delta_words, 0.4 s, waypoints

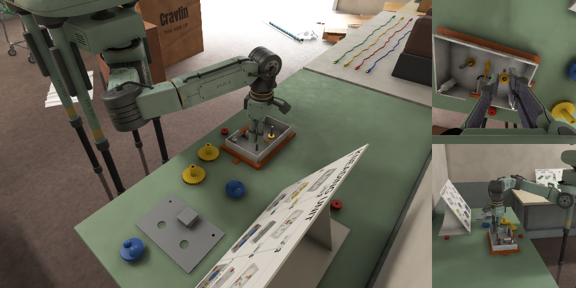R 116 557 667, 0 100 0, -45 0 -89, 19. Base. Camera 622, -2 66 75, 100 3 0

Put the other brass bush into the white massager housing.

R down 11 close 8 B500500500
